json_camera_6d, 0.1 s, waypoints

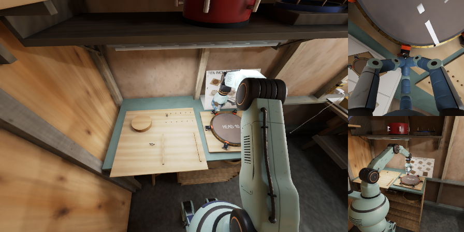R 313 -50 858, 0 65 76, -96 22 -19, 0, tips 0 -9 141, 6 3 140, -6 2 140. Base. Head -5 50. Camera 707, 0 -64 -77
{"arm": {"position": [0.313, -0.050, 0.858], "rotation": [0.290, 0.730, -0.619, -0.957, 0.221, -0.187], "gripper": 0.000, "thumb": [0.000, -0.009, 0.141], "index": [0.006, 0.003, 0.140], "middle": [-0.006, 0.002, 0.140]}, "base": [0.000, 0.000, 0.000], "head": [-0.088, 0.872]}

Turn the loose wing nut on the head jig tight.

{"arm": {"position": [0.315, -0.051, 0.859], "rotation": [0.231, 0.742, -0.629, -0.973, 0.175, -0.150], "gripper": 0.025, "thumb": [0.000, -0.020, 0.146], "index": [0.018, 0.010, 0.146], "middle": [-0.018, 0.011, 0.146]}, "base": [0.000, 0.000, 0.000], "head": [-0.086, 0.872]}
